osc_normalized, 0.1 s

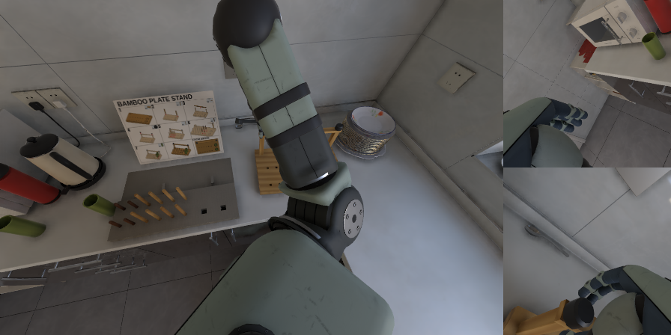R 417 -472 987, -1 0 -100, 50 -87 -1, 41, tips 13 12 104, 20 66 106, 5 66 105, -8 34 55. L 411 456 1154, 0 0 -100, -82 -58 0, 81, tips 13 10 103, 18 -89 104, 3 -89 105, -11 -90 102. Base. Head -48 56. Camera 101 -52 1501, 37 -41 -83, -74 -67 0

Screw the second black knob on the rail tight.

[-0.001, -0.001, 0.004, 0.005, 0.001, 0.289, -0.02, 0.000, 0.000, 0.000, 0.000, 0.000, 0.000, 0.000, 0.000, 0.000, 0.000, 0.000, 0.000, 0.000, 0.000, 0.000, 0.000, 0.000, 0.000, -1.00, 0.000, 0.000, 0.000, 0.000, 0.000, 0.000, 0.000, 0.000, 0.000, 0.000, 0.000, 0.000, 0.000, 0.000, 0.000, 0.000, 0.000]
